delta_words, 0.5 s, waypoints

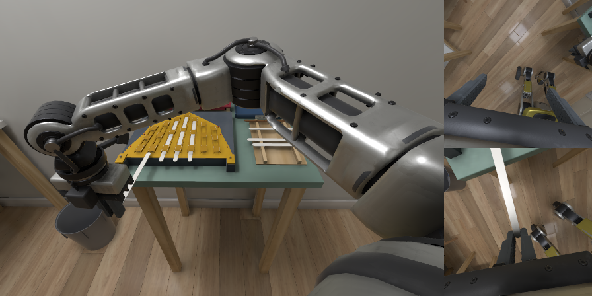R -225 366 222, 0 100 0, 100 0 -9, 11. L -382 96 25, 0 100 0, 85 0 52, 110. Base. Head -31 41. Camera 416, 0 66 75, 100 0 0

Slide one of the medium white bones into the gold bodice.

R right 10 down 7 away 94 tipnear 1 ccw 1 close 11 L right 0 B500500500 E500500
